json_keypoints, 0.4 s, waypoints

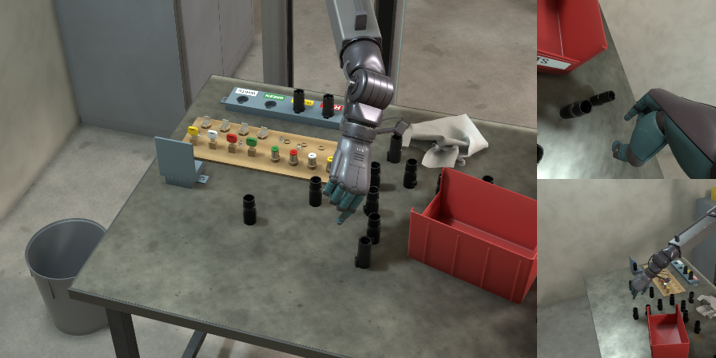R 876 293 90, 13 -35 -93, 94 34 0, 22, tips 15 19 122, 15 76 123, 6 36 87, -9 31 78, -18 32 70. Base. Camera 2024 558 1192, -71 -25 -66, -31 95 -3
{"arm": {"points": [861.0, 334.8, 201.0, 856.4, 285.3, 89.8, 896.3, 299.8, 89.8], "thumb": [14.9, 18.6, 121.5], "index": [15.2, 75.8, 122.9], "middle": [6.5, 36.3, 86.9], "ring": [-8.8, 31.3, 78.4], "little": [-18.3, 32.4, 70.3]}, "base": [0.0, 0.0, 0.000]}

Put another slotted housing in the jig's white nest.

{"arm": {"points": [861.0, 334.3, 201.1, 856.5, 285.3, 89.7, 896.3, 299.4, 89.9], "thumb": [15.0, 18.6, 121.5], "index": [14.8, 75.1, 122.8], "middle": [6.2, 36.6, 86.1], "ring": [-9.0, 30.5, 77.1], "little": [-17.5, 32.7, 70.3]}, "base": [34.2, 61.5, 0.000]}
